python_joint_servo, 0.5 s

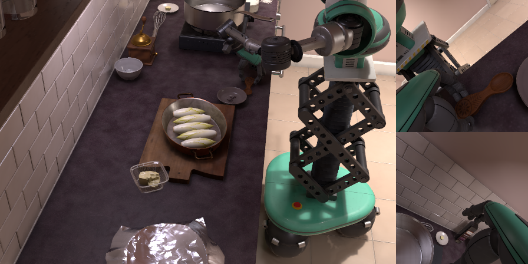R joints 137 60 -83 115 -104 95 -120, 458 -219 426, 35 -6 -94, 92 -16 35, 96, tips 15 -12 123, 21 106 124, 4 106 125, -13 107 122, -28 104 102. L joints 95 43 -102 103 118 -99 -124, 351 155 15, -1 0 -100, 100 -6 -1, 33, tips 15 -21 124, 24 -69 125, 6 -70 125, -10 -40 65, -21 -39 58. Torso joints 275. Camera 314 1981 1176, 10 -78 -62, -99 -15 3
right.servo_j([2.398, 1.041, -1.445, 2.008, -1.815, 1.651, -2.089])
right.gripper.move(0.096)
right.move_thumb(0.015, -0.012, 0.123)
right.move_index(0.021, 0.106, 0.124)
right.move_middle(0.004, 0.106, 0.125)
right.move_ring(-0.013, 0.107, 0.122)
right.move_little(-0.028, 0.104, 0.102)
left.servo_j([1.658, 0.743, -1.779, 1.790, 2.063, -1.735, -2.160])
left.gripper.move(0.033)
left.move_thumb(0.015, -0.021, 0.124)
left.move_index(0.024, -0.069, 0.125)
left.move_middle(0.006, -0.070, 0.125)
left.move_ring(-0.010, -0.040, 0.065)
left.move_little(-0.021, -0.039, 0.058)
torso.move(0.275)

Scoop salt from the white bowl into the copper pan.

left.servo_j([1.693, 0.762, -1.739, 1.784, 2.114, -1.777, -2.117])
left.gripper.move(0.017)
left.move_thumb(0.016, -0.039, 0.120)
left.move_index(0.023, -0.060, 0.123)
left.move_middle(0.006, -0.061, 0.122)
left.move_ring(-0.010, -0.040, 0.059)
left.move_little(-0.020, -0.039, 0.055)
